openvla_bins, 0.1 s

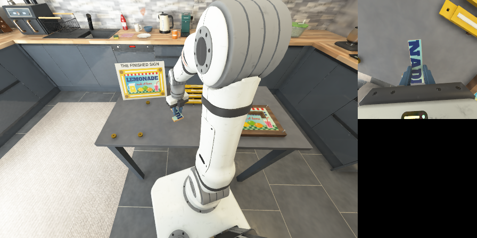R -8 -41 692, -1 64 77, 86 -38 33, 28. Base. Head -18 50. Camera 595, 0 -64 -77

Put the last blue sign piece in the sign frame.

150 127 129 128 120 118 0 128 128 128 128 128
